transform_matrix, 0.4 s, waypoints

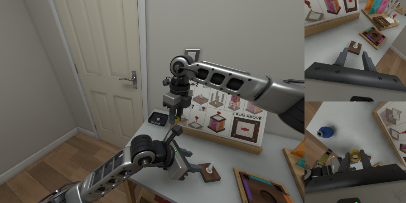R 476 -22 201, 0 0 -100, 75 -66 1, 30. L 375 -90 104, 33 -77 -54, -91 -41 3, 44. Base. Camera 130 15 455, 88 15 -46, 17 -99 0
right matrix: 0.662 0.750 0.004 0.476 0.750 -0.662 -0.004 -0.022 -0.001 0.006 -1.000 0.201; gripper: 0.030
left matrix: 0.250 -0.910 0.331 0.375 -0.483 -0.413 -0.772 -0.090 0.839 0.033 -0.543 0.104; gripper: 0.044
base: 0.000 0.000 0.000

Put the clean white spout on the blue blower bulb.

right matrix: 0.662 0.750 0.004 0.476 0.750 -0.662 -0.004 -0.022 0.000 0.006 -1.000 0.201; gripper: 0.000
left matrix: 0.199 -0.934 0.296 0.399 -0.513 -0.357 -0.781 -0.168 0.835 0.003 -0.551 0.043
